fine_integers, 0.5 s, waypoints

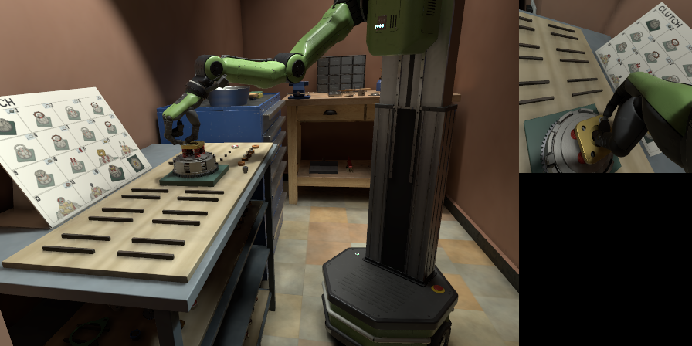R 738 -232 930, 0 0 -100, 99 -17 0, 1, tips 18 33 107, 19 54 108, 7 44 70, -10 42 62. Base. Camera 1144 554 1121, -62 -72 -31, -75 66 -5
73848,-23163,92966,-24015,-20214,17,72,1800,3349,10708,1887,5431,10805,688,4411,6972,-1016,4163,6178,0,0,0

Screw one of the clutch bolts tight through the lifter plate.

73931,-23081,92958,-24061,-20121,8,252,913,3362,10632,2682,5686,10802,686,4411,6899,-1013,4157,6002,10,1,6
